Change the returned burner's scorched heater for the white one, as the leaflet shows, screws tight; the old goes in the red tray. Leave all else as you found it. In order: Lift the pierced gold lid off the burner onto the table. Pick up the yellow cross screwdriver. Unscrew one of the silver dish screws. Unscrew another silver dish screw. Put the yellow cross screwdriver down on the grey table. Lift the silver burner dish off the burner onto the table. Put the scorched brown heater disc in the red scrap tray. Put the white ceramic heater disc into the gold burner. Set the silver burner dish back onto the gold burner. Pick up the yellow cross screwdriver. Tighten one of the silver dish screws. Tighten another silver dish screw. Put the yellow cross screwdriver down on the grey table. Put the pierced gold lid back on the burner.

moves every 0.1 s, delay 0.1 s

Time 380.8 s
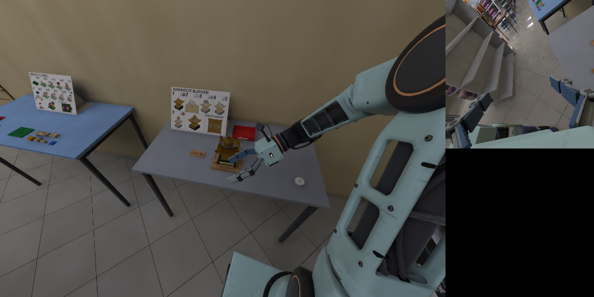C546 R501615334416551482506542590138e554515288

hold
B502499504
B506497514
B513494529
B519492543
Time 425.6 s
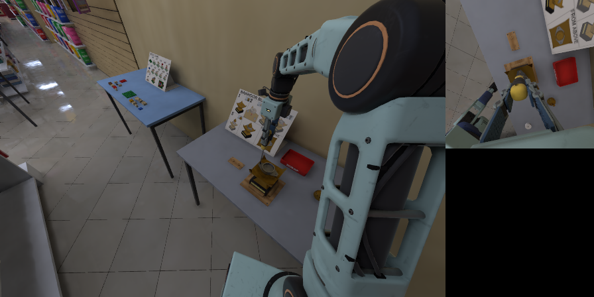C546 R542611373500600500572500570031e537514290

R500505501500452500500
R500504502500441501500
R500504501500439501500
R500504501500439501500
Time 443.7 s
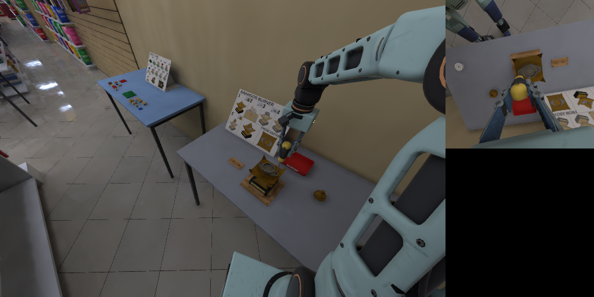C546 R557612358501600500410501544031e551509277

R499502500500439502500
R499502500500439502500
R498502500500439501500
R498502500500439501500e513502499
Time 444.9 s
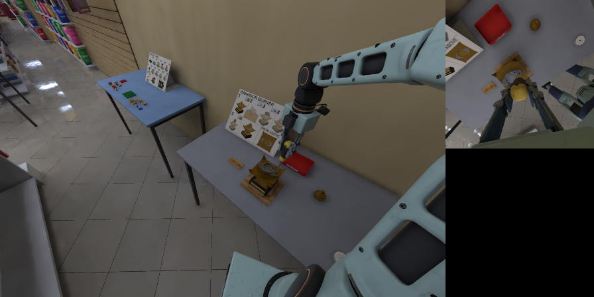C546 R558612358501600500569499427031e564512276

R500502500500487501500
R499502500500497501500
hold
hold
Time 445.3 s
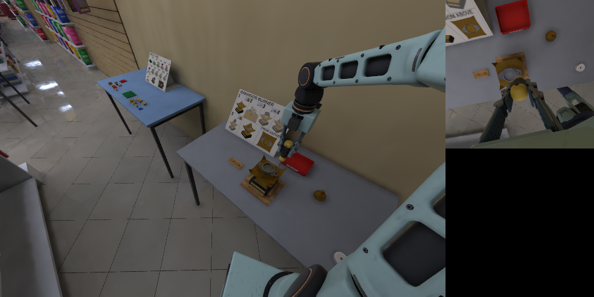C546 R558612358501600500577499436031e565512276

R499498500500503501500
R499494500500510501500
R500493500500529501500
R501496500500548500500
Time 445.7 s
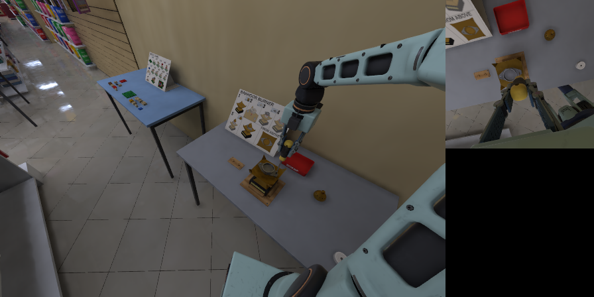C546 R558610357500600500562500422031e563511275

R501499501500557499500
R500499501500559499500
R499500500500559500500
R499500500500560500500
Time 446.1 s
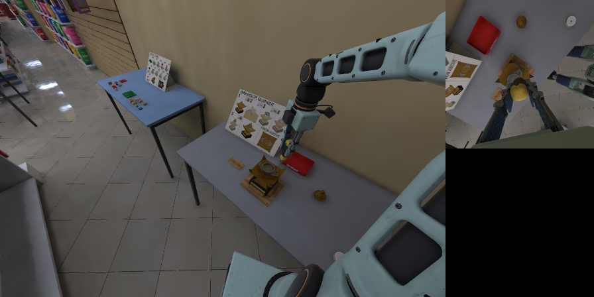C546 R558610358500600500491500400031e558510275

R500500500500559499500e493499501
R500500500500559499500
R500500500500559500500
R499500500500559500500
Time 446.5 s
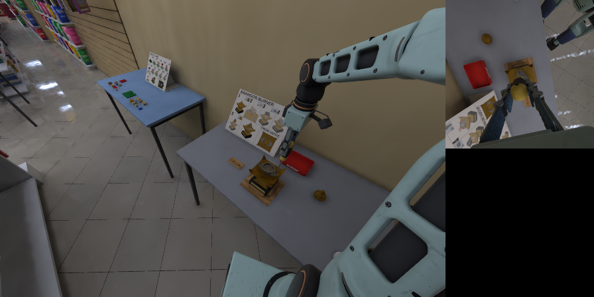C546 R557610358500600500417500444031e554509276

R499500501500559500500
R500500501500559500500
R500500500500560500500
R500500500500559499500
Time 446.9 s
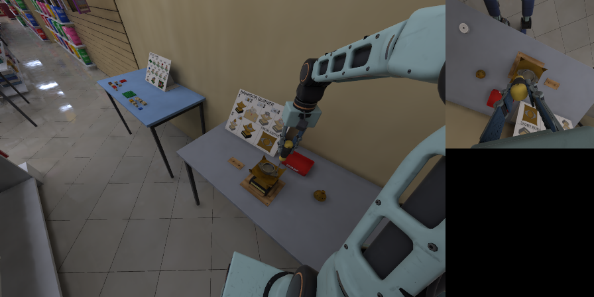C546 R557610358500600500404500529031e551509276

R500500500500559499500
R500500500500559499500
R500500500500559500500
R500500500501560500500
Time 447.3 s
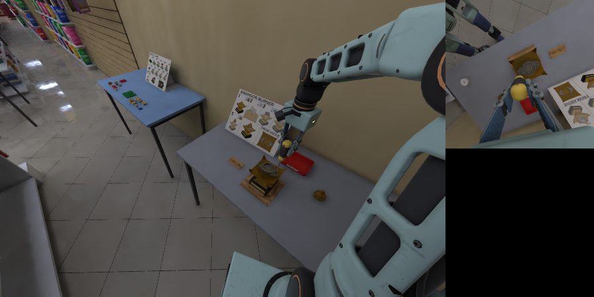C546 R557610358500600500462501592031e548509277

R500500500500559499500
R500500500500560499500
R500500500500560500500e498500500
R500501499501555500500
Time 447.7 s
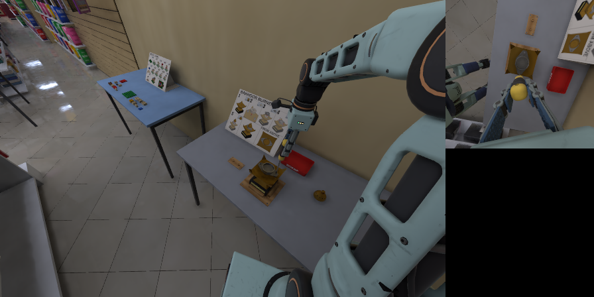C546 R557610358500600500548500588031e546508277

R501504499500535500500
R499507500500508500500
R500506501500477500500
R500506500500452500500
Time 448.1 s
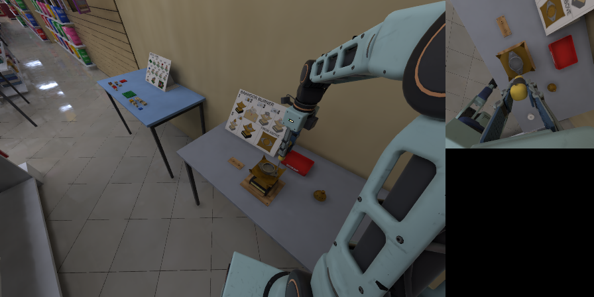C546 R557611358500600500570500572031e546509278

R500506501500442500500
R500506501500439500500
R500506501500438501500
R501506501500438501500
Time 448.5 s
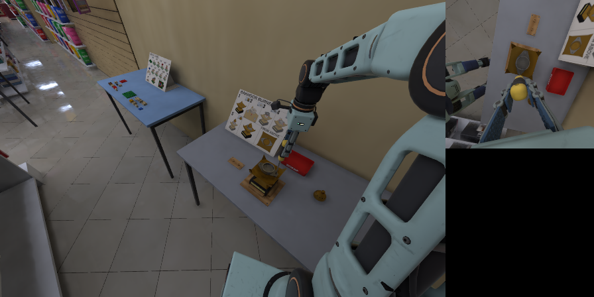C546 R557611358500600499501501600031e548509278

R500506501501439501500
R500506501501439501500
R499506501501439501500
R499506501500439501500e511501499
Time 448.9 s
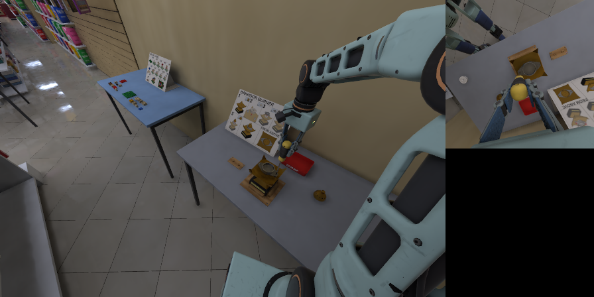C546 R558611358500600499416501554031e550509278

R499506501501439501500
R500506500500439502500
R500505500500438501500
R500503499500439501500
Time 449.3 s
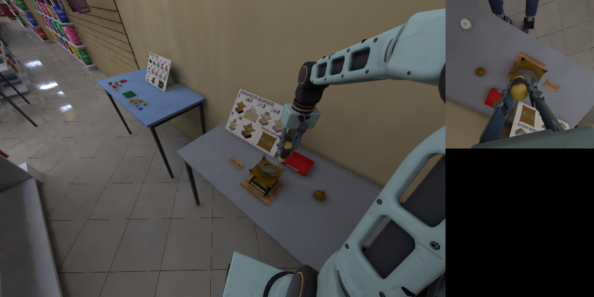C546 R557612358500600500402500479031e554509277

R500503500500439501500
R500503500500439501500
R500502500500439500500
R500502500500439500500e514504498
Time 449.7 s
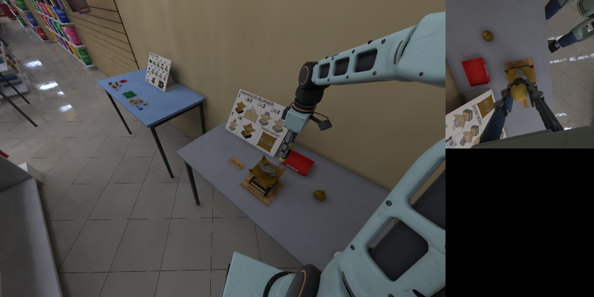C546 R557612358500600500456500410031e558510276

R501502500500439501500
R502502500500439501500
R501502500500439501500
R501502500500443500500
